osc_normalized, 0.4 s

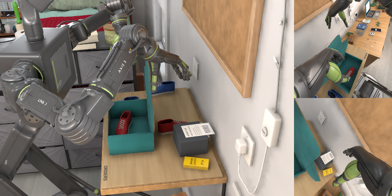R 515 -123 337, 14 -4 -99, 74 67 8, 96, tips 15 -12 123, 21 106 124, 4 106 125, -13 107 122, -28 104 102. L 315 40 337, -33 -28 -90, -87 46 18, 55, tips 15 -12 125, 21 -81 126, 4 -82 125, -12 -82 121, -28 -84 109. Base. Camera 574 -1062 836, -12 85 -51, 99 12 -4

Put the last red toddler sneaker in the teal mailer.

[0.000, 0.003, 0.000, 0.000, 0.000, 0.000, -1.00, 0.000, 0.000, 0.000, 0.000, 0.000, 0.000, 0.000, 0.000, 0.000, 0.000, 0.000, 0.000, 0.000, 0.000, 0.000, 0.351, 0.293, 0.343, -0.226, -0.283, -0.161, -0.15, 0.000, 0.000, 0.000, 0.000, 0.000, 0.000, 0.000, 0.000, 0.000, 0.000, 0.000, 0.000, 0.000, 0.000, 0.000, 0.000, 0.000, 0.000]
